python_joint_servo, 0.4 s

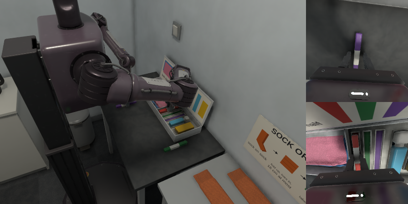R joints 70 6 -98 64 -63 -8 146, 497 49 46, 1 18 -98, -1 -98 -18, 16. L joints 65 59 -111 119 -56 -31 143, 286 225 21, 0 0 -100, 0 -100 0, 37. Torso joints 799. Base. Camera 7 -695 847, 34 68 -65, 90 -43 3
right.servo_j([1.220, 0.113, -1.703, 1.119, -1.097, -0.144, 2.544])
right.gripper.move(0.016)
left.servo_j([1.135, 1.036, -1.937, 2.078, -0.984, -0.538, 2.488])
left.gripper.move(0.037)
torso.move(0.799)
base.move(0.000, 0.000, 0.000)

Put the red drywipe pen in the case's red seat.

right.servo_j([1.233, -0.019, -1.743, 0.971, -1.188, -0.160, 2.564])
right.gripper.move(0.010)
left.servo_j([1.135, 1.036, -1.937, 2.075, -0.983, -0.535, 2.485])
base.move(0.000, 0.000, -0.001)
